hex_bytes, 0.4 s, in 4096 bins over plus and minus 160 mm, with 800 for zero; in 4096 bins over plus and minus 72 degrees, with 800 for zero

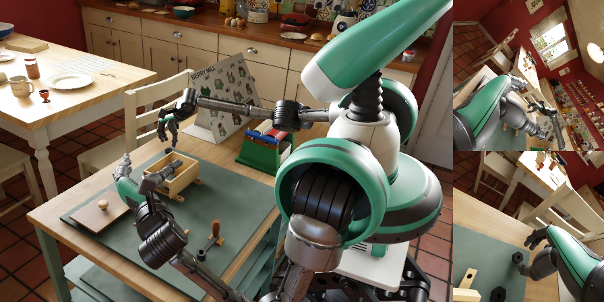R -181 670 1144, 1 100 -1, -72 1 69, 40, tips 15 19 125, 24 74 125, 6 74 125, -10 40 66, -21 39 59. L -137 417 620, 23 -8 97, 96 -12 -24, 96, tips 15 12 123, 21 -106 124, 4 -106 125, -13 -107 122, -28 -104 102. Base. Camera 738, 3 52 85, 100 -5 0

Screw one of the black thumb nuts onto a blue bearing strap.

81080F85D809802819961800800800800800800800800800800800800800800800800800800800800800000800800800800800800800800800800800800800800800800800800
